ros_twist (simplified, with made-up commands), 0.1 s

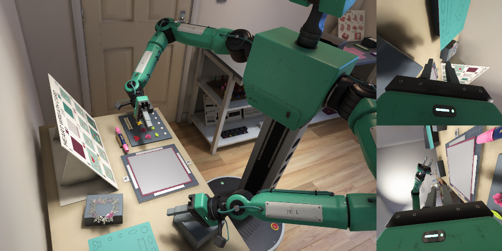R 503 -303 974, 31 92 -24, -8 -23 -97, 17. L 678 49 949, 50 -66 -57, 43 -38 82, 33. Base. Camera 1045 343 1666, -61 -50 -62, -71 69 14

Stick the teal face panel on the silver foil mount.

right_twist: {linear: {x: 0.000, y: 0.000, z: 0.000}, angular: {x: 0.00, y: 0.00, z: 0.00}}
right_gripper: {position: 0.017}
left_twist: {linear: {x: 0.136, y: 0.214, z: -0.061}, angular: {x: -0.33, y: -0.57, z: -0.13}}
left_gripper: {position: 0.033}
cmd_vel: {linear: {x: 0.000, y: 0.000}, angular: {z: 0.00}}
